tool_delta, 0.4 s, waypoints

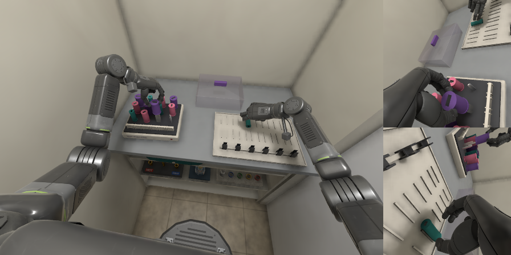R 286 576 517, 7 84 54, -99 0 13, 38, tips 15 20 125, 24 73 126, 6 74 125, -10 40 66, -22 39 59. L -161 469 516, 0 100 0, -81 0 -59, 30, tips 15 -24 124, 24 -69 125, 6 -70 125, -10 -43 56, -22 -42 51. Base. Head 9 51. Camera 642, 0 78 62, 100 0 0

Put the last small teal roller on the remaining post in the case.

R516501533500500500486t501507499i499496499m500496500r500500499l500500500 L499501519500500500485t503476493i498513497m500511497r500501500l501500500 B500500500 E499500
